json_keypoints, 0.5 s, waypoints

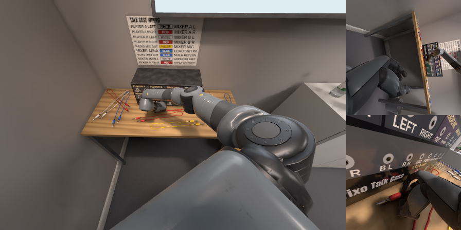R 665 -269 800, 28 -4 -96, -5 -100 3, 12, tips 17 26 107, 26 66 109, 6 44 75, -13 40 67. L 85 146 786, 21 -96 19, -87 -9 49, 24, tips 16 -27 124, 25 -67 125, 6 -67 125, -14 -67 121. Base. Head -32 52. Camera 113 -41 1489, 52 -33 -79, -54 -84 0
{"right": {"points": [631.4, -264.2, 915.2, 665.6, -253.3, 799.5, 664.1, -285.5, 800.5], "thumb": [17.2, 26.3, 107.5], "index": [25.8, 66.5, 108.7], "middle": [5.6, 43.6, 75.4], "ring": [-13.1, 40.0, 67.1]}, "left": {"points": [59.7, 260.8, 763.2, 65.8, 143.7, 797.0, 103.8, 147.7, 775.6], "thumb": [16.5, -26.9, 123.8], "index": [25.3, -67.1, 124.5], "middle": [5.6, -67.3, 124.6], "ring": [-14.4, -67.0, 121.1]}, "base": [0.0, 0.0, 0.000], "head": [-0.566, 0.909]}

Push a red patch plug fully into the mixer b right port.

{"right": {"points": [631.9, -262.9, 915.0, 666.1, -255.8, 799.5, 664.9, -280.6, 800.3], "thumb": [17.1, 31.3, 107.5], "index": [25.6, 60.2, 108.7], "middle": [5.6, 43.5, 75.4], "ring": [-13.2, 39.9, 67.1]}, "left": {"points": [59.5, 260.9, 763.1, 65.6, 143.9, 796.9, 103.7, 147.9, 775.5], "index": [24.9, -66.6, 124.6], "middle": [5.6, -67.0, 124.9], "ring": [-14.7, -67.0, 121.1]}}
